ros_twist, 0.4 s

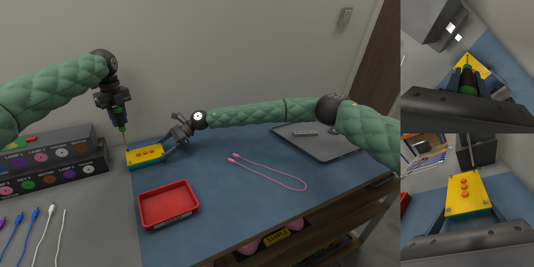R 912 24 32, 13 87 -47, 99 -15 0, 100. L 965 146 182, 0 0 -100, 32 -95 0, 29. Base. Camera 267 210 487, 74 -44 -51, -53 -85 -4

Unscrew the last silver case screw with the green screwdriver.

right_twist: {linear: {x: 0.000, y: 0.000, z: 0.000}, angular: {x: 0.00, y: 0.00, z: 0.00}}
right_gripper: {position: 0.088}
left_twist: {linear: {x: 0.009, y: -0.007, z: 0.000}, angular: {x: -0.02, y: -0.01, z: 2.06}}
left_gripper: {position: 0.010}
cmd_vel: {linear: {x: 0.000, y: 0.000}, angular: {z: 0.000}}
